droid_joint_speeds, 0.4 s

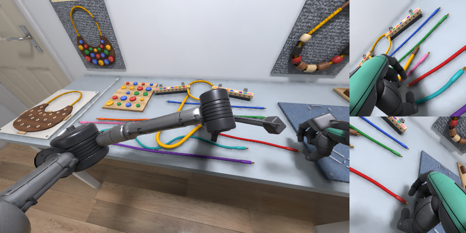R joints 61 90 -46 137 56 -70 63, 472 -295 45, 0 0 -100, 99 -17 0, 15, tips 17 25 106, 17 68 108, 6 43 75, -10 40 66, -21 39 60. L joints 79 18 -68 115 29 -98 67, 505 -56 44, 7 -1 -100, -98 17 -7, 15, tips 17 -26 106, 17 -68 108, 7 -43 74, -10 -40 66, -21 -39 59. Torso joints 125. Base. Head 10 27. Camera 217 16 380, 71 16 -69, 17 -98 -5

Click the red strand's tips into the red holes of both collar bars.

[-0.10, -0.20, -0.08, -0.15, -0.24, 0.01, 0.02, 0.92, 0.002, 0.012, 0.000, 0.001, -0.013, 0.000, 0.000, 0.001, 0.000, -0.002, -0.001, 0.001, -0.003, 0.000, 0.000, -0.06, -0.01, -0.06, -0.21, -0.08, 0.23, -0.08, 0.93, 0.001, -0.013, 0.000, 0.001, 0.012, 0.000, 0.000, 0.000, 0.002, -0.002, 0.000, 0.000, 0.000, 0.003, 0.000, 0.000, 0.000, 0.000, 0.000, 0.00, 0.00]
